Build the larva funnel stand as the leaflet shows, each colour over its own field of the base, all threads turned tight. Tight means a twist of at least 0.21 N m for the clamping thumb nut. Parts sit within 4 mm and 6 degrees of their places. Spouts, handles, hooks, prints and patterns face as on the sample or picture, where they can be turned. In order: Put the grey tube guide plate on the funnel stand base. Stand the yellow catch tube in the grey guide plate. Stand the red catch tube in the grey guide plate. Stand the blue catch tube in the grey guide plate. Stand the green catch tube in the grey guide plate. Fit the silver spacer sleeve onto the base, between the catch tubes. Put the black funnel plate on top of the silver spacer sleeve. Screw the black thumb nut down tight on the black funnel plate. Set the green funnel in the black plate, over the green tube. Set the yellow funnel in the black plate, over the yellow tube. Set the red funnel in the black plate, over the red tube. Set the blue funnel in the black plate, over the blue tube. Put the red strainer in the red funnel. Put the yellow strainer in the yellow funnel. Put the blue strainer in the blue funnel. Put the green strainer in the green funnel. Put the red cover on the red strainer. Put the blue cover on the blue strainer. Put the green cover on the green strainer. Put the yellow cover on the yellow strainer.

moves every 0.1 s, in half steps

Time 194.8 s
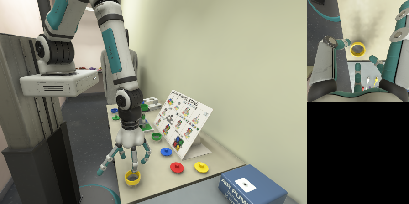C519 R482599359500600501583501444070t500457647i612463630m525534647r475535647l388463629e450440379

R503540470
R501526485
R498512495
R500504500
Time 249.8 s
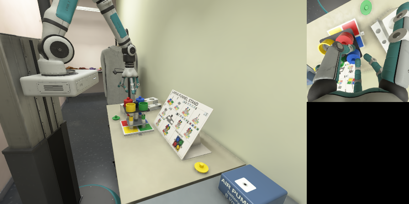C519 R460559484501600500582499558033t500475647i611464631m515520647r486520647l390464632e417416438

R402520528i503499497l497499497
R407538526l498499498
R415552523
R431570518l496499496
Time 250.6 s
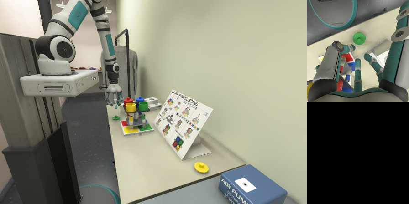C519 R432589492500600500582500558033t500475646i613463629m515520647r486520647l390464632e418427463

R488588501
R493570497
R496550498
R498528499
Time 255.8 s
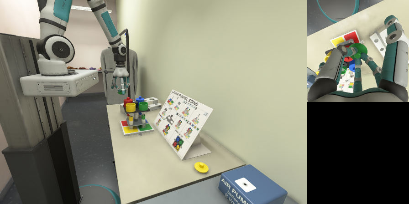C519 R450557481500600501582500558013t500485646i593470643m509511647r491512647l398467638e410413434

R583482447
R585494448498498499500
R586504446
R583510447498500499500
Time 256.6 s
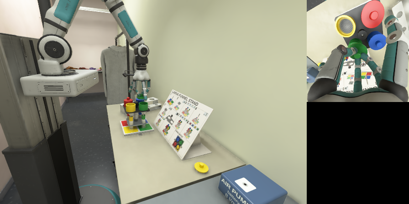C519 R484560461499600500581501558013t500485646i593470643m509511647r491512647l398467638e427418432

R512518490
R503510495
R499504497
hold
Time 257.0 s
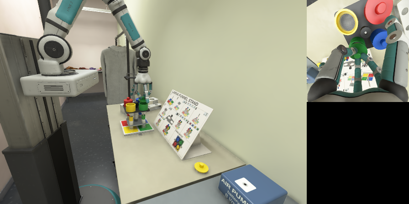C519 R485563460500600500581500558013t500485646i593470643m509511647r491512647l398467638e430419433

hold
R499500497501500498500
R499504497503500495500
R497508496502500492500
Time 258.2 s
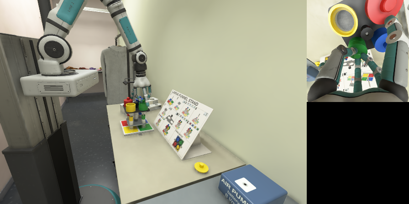C519 R486569459509600502581492558013t500486646i593470643m509512647r491513647l398467638e431420434

R497504496
R497504496m497494497r503494497
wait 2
Rt500502499m498497498r502497498
R496502498t500501500m500499500r500499500
Rt500499500m500501500r500501500
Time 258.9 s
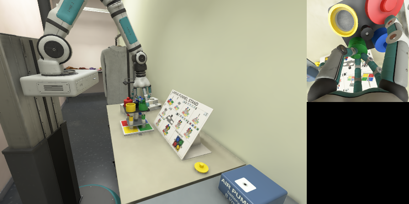C519 R486569459509600502581492558014t500486646i593470643m509512647r491513647l398467638e432420434

Rm500501500r500501500
R497500496t500498500m501501500r500501500
R497494496m501501500r499501500
R500478496t500495500m503504499r497503499
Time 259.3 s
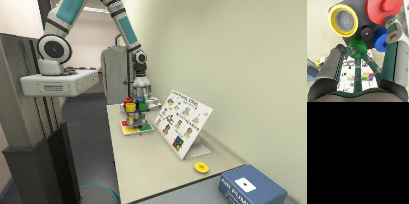C519 R486568459509600502581492558018t500484646i593470643m510513647r490515648l398467638e431420434

R502460492500498500500t500498500i505498498m502502499r499501499l498499498
R510448474500494500500t500495501i510497494m503504500r498503500l494498495
R520448454499488502500t500493501i512496492m504505500r497505500l493498494
R531460431497484501500t500494501i512496491r497504500l492498494
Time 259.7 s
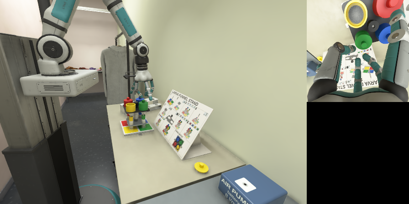C519 R489558452508600502577492564029t500477646i604467637m513518646r487519647l392465634e425416428

R541474415497482501500i509497493m502503500
R547484407497480501500i507498495l497499497
R550490406497478501500l498499498
R552492407497476501500i502499498l497499497
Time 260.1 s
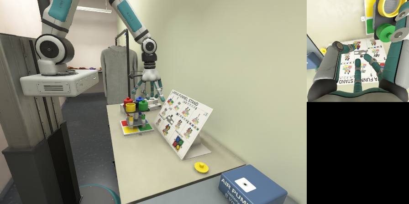C519 R500554432507600502566494575033t500475647i612464630m515520646r486520647l389464631e427416421

R553492408497476501500
R556492412497476501500
R562492414496474500500i501500499
R565492416496474500500
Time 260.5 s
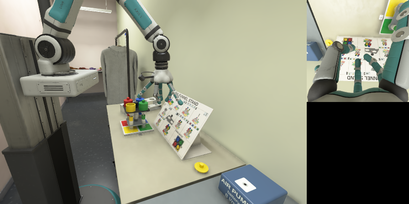C519 R514553413505600502550496587034t500475647i612464629m515520646r485520647l389464631e435419415

R566492419497474501500
R569492422497474501500
R572494424497474501500
R573498427497472501500
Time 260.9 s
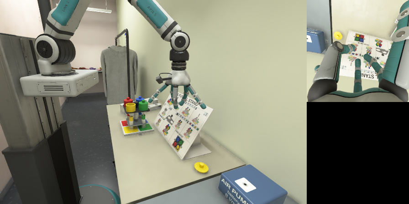C519 R528552398504600501534498594034t500475647i613464629m515520646r485520647l389464631e446426408

R572506428498472499500
R571522432498474499500
R566538437497476501500
R557558446497476501500
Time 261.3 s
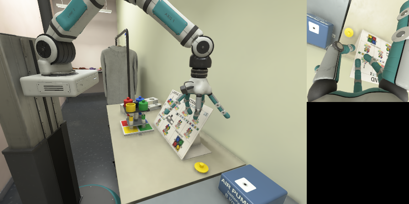C519 R545558382502600501512499599034t500475647i613464629m515520646r485520647l389464631e458439401

R547574454498474499500
R537586465498476499500
R526594473498478499500
R518600482498478499500
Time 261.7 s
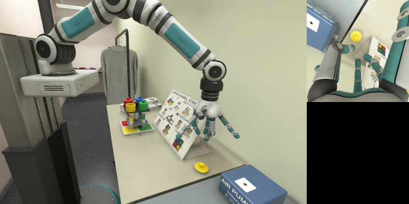C519 R553575375501600500495500600034t500475647i613464629m515520646r485520647l389464631e469456395

R512600488500478500500
R508594493500480500500
R505586494498484499500
R502570496498488499500
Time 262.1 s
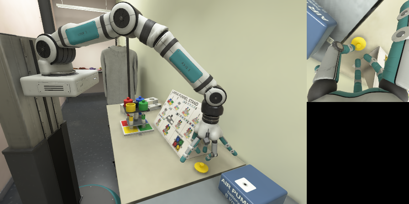C519 R555599372500600500479500598034t500475647i613464629m515520646r485520647l389464631e476473393

R498550499500492500500
R499528502
R499512502
R497504501
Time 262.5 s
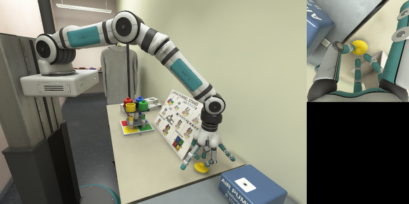C519 R556605372500600500477500597034t500475647i613464629m515520646r485520647l389464631e477479393

R497502501
hold
R498498499
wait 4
R497498501
R498498504
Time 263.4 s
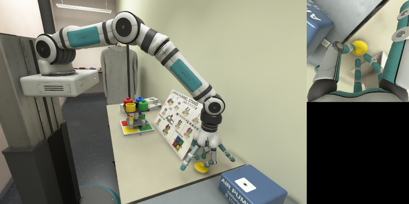C519 R555605372500600500477500597034t500475647i613464629m515520646r485520647l389464631e478479393

hold
hold
hold
R498500499
R498504499
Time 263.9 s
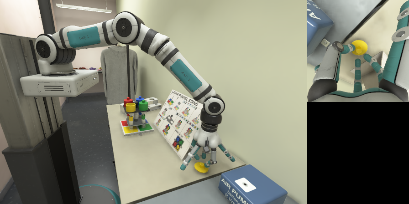C519 R556606373500600500477500597034t500475647i613464629m515520646r485520647l389464631e478480393

R496510500
R496516500t500502500m499499500r501498500
R497520501t500501500m499500500r501499500l499499499
R497520501t500504498i498500502m498497499r503497498l500500499
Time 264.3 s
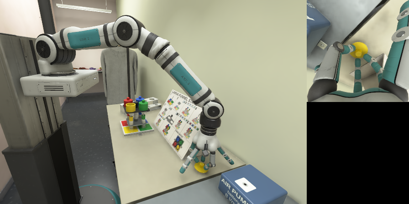C519 R555610373499600500477500597031t500476647i613464629m514520646r486519647l389464630e478482393

R498514499t500502500i500499500m500499500r501498500l499500498
R498506499t500501500i500499500r500499500
Rt500503499i498501502m499498499r501498499l500500501
Rt500501500i500501500m499500500r501499500l499499499
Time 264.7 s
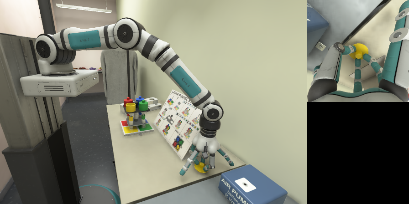C519 R555611373500600500477500597026t500479646i612463630m513518646r488517646l388464630e478484393

Rt500504501m498497501r502497501
Rt500503501r502497501
Rt500505500m497496500r503496500
Rt500505500m496495500r504495500l499500500
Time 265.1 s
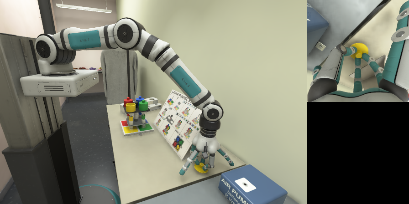C519 R555611373500600500477500597020t500483647i613464629m511516647r489514647l388463629e478484393

Rt500505500m496495500r504495500
Rm498497500r502497500
Rt500503497i499500501m498497497r502497497l502501502
Rt500506496i495501505m496495496r504495496l505502504
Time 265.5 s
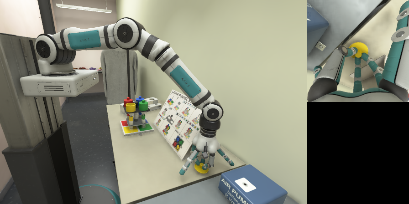C519 R555611373500600500477500597014t500485647i612464629m510513647r491512647l388463630e478484393

Ri494502505m496496496r504496496l507502506
Rt500505497i494502505l506502505
Ri494502505l506502505
Ri494502505m497496498r503497498l506502505
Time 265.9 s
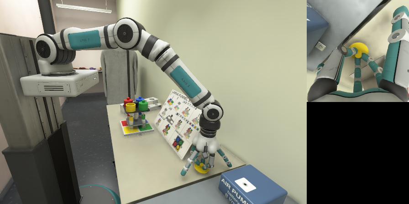C519 R555611373500600500477500597014t500486646i605466636m510513646r491511646l396466636e478484393

Ri494502504l506502504
Ri495501503l505502504
R498492499i497501502
R497480501i495502503l503501502
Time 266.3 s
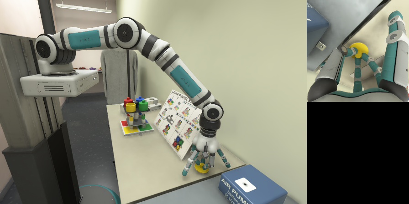C519 R555610373500600500477500597014t500486646i599468640m510513647r491512647l401468640e478484393

R497464501l499500499
R497442501
R494422504i497501501l500500499
R490406506l502501501
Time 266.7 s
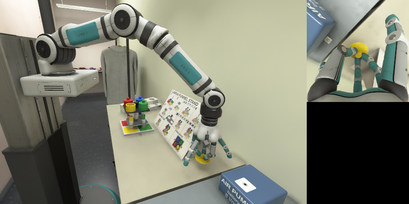C519 R555597373500600500477500597014t500486646i594470643m510513647r491512647l401468640e476474393

R487398509l504501502
R480394513r504497498l505501503
R473396518
R464402525
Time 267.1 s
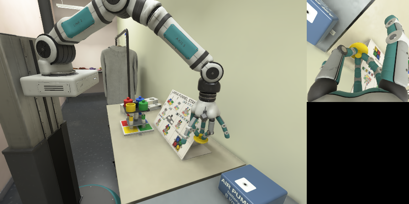C519 R550574377500600500477500597014t500486646i593470643m510513647r491512647l406469643e469455396

R454410531
R444420537
R433434546
R424450552
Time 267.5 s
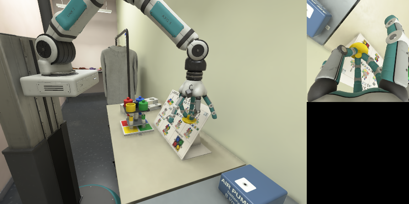C519 R537558386500600500477500597014t500486646i593470643m510513647r491512647l407469643e457438401

R418468556
R414482558
R412492562
R414496563
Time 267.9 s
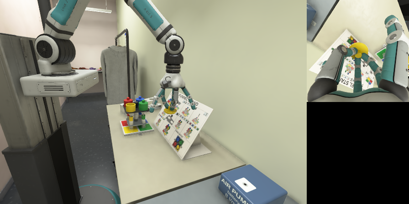C519 R518555399500600500477500597014t500486646i593470643m510513647r491512647l407469643e444425408

R416498564
R417498566
R418498569
R419498570
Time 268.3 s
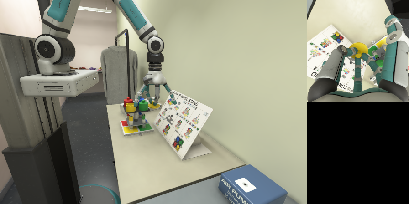C519 R500555414500600500477500597014t500486646i593470643m510513647r491512647l407469643e432418414

R421498571
R424498574
R427498578
R430500580
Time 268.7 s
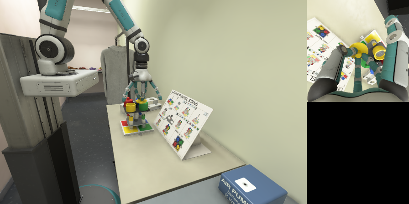C519 R484555432500600499477501597014t500486646i593470643m510513647r491512647l407469643e421414419

R430502580
R435510575
R443520568
R456526554
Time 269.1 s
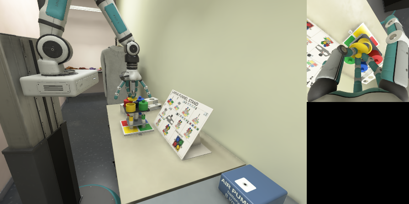C519 R471558448500600499477501597014t500486646i593470643m510513647r491512647l407469643e416412424

R471530537
R481526520
R492516507
R497508501
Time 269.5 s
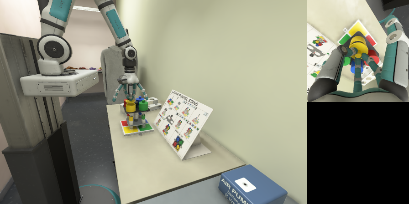C519 R467563452500600500477500597014t500486646i593470643m510513647r491512647l407469643e419414428

hold
R499500497
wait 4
Rt500504498m496495497r503496497
R500500496
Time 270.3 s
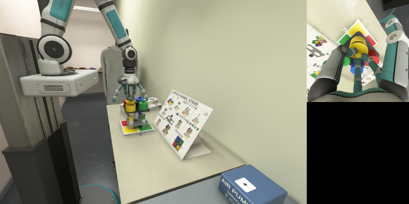C519 R467564452500600500477500597014t500486646i593470643m510513647r491512647l407469643e420414428

hold
hold
hold
R496500498
R498504499
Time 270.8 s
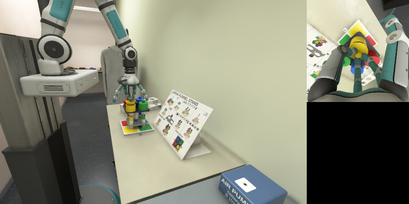C519 R468564452500600500477500597014t500486646i593470643m510513647r491511646l407469643e420414428

R499508497
R499510497
R499510497
R499508497
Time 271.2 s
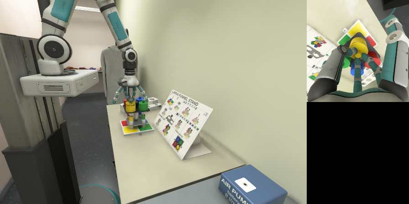C519 R468566452500600500477500597014t500486646i593470643m510513647r491511646l407469643e422415429

R498506499
R496506498
R497506496
R499504497
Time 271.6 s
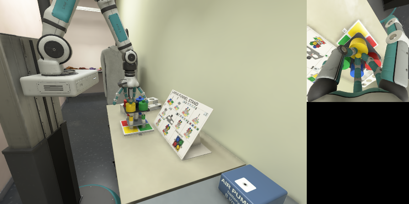C519 R467568452500600500477500597014t500486646i593470643m510513647r491511646l407469643e424416430

hold
hold
hold
Rt500502499m498498498r502498499
R497496496t500501500m500499500r501500500
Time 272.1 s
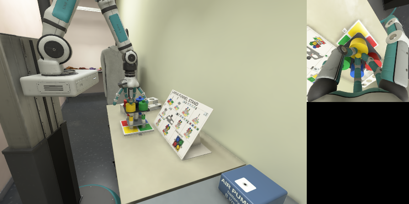C519 R468568452500600500477500597015t500485646i593470643m510513646r491512647l407469643e424416430

Rt500499500m500501500r500501500
Rm500501500r499501500
R498496499t500499500m500501500
R498492499t500499500m501501500r499501500
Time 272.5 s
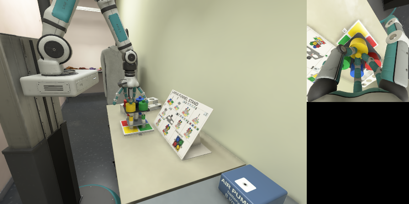C519 R467567452500600500477500597017t500484647i593470643m510514647r490513647l407469643e424416430

R499480497t500496500m503503500r498504500
R499468497t500499500i509497495m500501500r500501500l491497494
R499452497t500496500i514495491m502503500r498504500l487496492
R497440496t500494500i515495490m503505500r496505500l487496491
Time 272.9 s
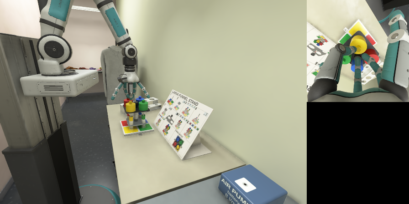C519 R468561452500600500477500597022t500481647i601467639m512516647r489515647l399467639e417413427

R497434496t500490500i510497492m505507500r494508500l489497492
R498436499t500489500i506498495m506509500r493509500l496499496
R500446500t500489500i502499497m507509500r493510500
R499460497t500489500i504499496m507510500r493510500l496499497
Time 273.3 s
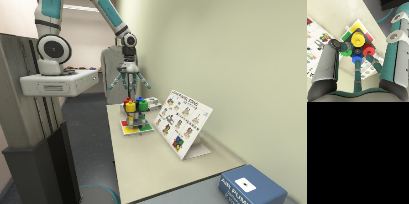C519 R467547452500600500477500597050t500467647i609464632m519527647r481526646l394466635e406410421

R499476497t500489500m507510500r493510500l497499497
R501488498t500489500i502499498m507510500r493510500
Rt500491500m506508500r494508500l496499497
R499498497
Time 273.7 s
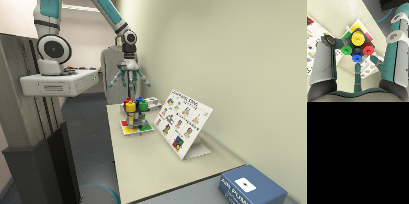C519 R468544452500600500477500597076t500454647i609464633m527538647r473537647l393465634e403410420

Ri504499496l497499497
Rl496498496
hold
Rl495498495
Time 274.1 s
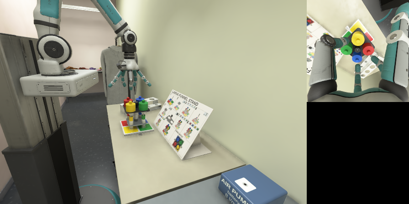C519 R467544452500600500477500597080t500452647i609465632m528539647r472539647l391464633e403410420

hold
hold
hold
hold
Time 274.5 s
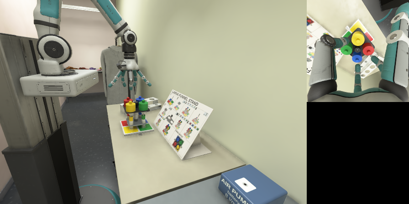C519 R467544452500600500477500597080t500452647i609465632m528539647r472539647l391464633e403410420

done
